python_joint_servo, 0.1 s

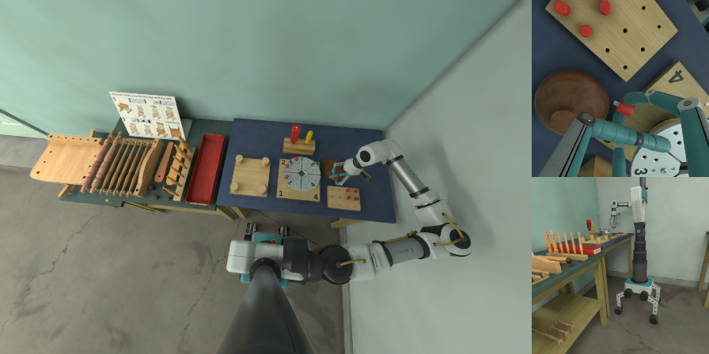R joints 92 78 -89 108 -85 87 106, 439 -342 956, 1 11 -99, -24 97 10, 42, tips 0 53 154, 12 5 198, -15 6 198. Torso joints 352. Base. Camera 64 -4 1851, 36 4 -93, 11 -99 -1
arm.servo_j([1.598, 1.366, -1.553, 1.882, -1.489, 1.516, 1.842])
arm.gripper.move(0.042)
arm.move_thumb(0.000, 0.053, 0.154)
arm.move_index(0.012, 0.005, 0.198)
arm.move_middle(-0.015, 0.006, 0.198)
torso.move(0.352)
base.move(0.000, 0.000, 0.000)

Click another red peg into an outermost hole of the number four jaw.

arm.servo_j([1.571, 1.450, -1.530, 1.889, -1.329, 1.420, 1.825])
arm.gripper.move(0.027)
arm.move_thumb(0.000, 0.054, 0.154)
arm.move_index(0.004, 0.003, 0.195)
arm.move_middle(-0.008, 0.004, 0.196)
